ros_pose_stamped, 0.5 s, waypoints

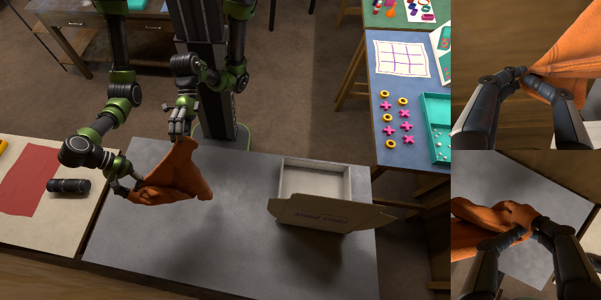R 678 -85 1135, 33 19 -93, 50 -87 0, 0, tips 0 -5 141, 12 8 145, -12 7 144. L 558 96 1321, 100 0 0, 0 17 -99, 0, tips 0 4 141, 12 -6 144, -12 -5 144. Base. Camera 900 345 1943, -45 -15 -88, -15 98 -9
right_pose: {position: {x: 0.6782, y: -0.0848, z: 1.1346}, orientation: {x: -0.948, y: -0.254, z: -0.186, w: 0.048}}
right_gripper: {position: 0.0000}
right_thumb: {thumb_x: 0.0000, thumb_y: -0.0055, thumb_z: 0.1413}
right_index: {index_x: 0.0115, index_y: 0.0082, index_z: 0.1447}
right_middle: {middle_x: -0.0115, middle_y: 0.0069, middle_z: 0.1439}
left_pose: {position: {x: 0.5580, y: 0.0962, z: 1.3207}, orientation: {x: -0.457, y: 0.541, z: -0.453, w: 0.541}}
left_gripper: {position: 0.0000}
left_thumb: {thumb_x: 0.0000, thumb_y: 0.0037, thumb_z: 0.1407}
left_index: {index_x: 0.0115, index_y: -0.0059, index_z: 0.1443}
left_middle: {middle_x: -0.0115, middle_y: -0.0054, middle_z: 0.1441}
base: {forward: 0.0000, left: 0.0000, turn_left: 0.000}

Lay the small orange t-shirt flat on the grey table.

right_pose: {position: {x: 0.6776, y: -0.0842, z: 1.1333}, orientation: {x: -0.948, y: -0.255, z: -0.184, w: 0.047}}
right_thumb: {thumb_x: 0.0000, thumb_y: 0.0123, thumb_z: 0.1311}
right_index: {index_x: 0.0115, index_y: -0.0081, index_z: 0.1365}
right_middle: {middle_x: -0.0115, middle_y: -0.0077, middle_z: 0.1367}
left_pose: {position: {x: 0.5580, y: 0.0960, z: 1.3208}, orientation: {x: -0.456, y: 0.541, z: -0.453, w: 0.541}}
left_thumb: {thumb_x: 0.0000, thumb_y: -0.0129, thumb_z: 0.1309}
left_index: {index_x: 0.0115, index_y: 0.0096, index_z: 0.1365}
left_middle: {middle_x: -0.0115, middle_y: 0.0097, middle_z: 0.1364}
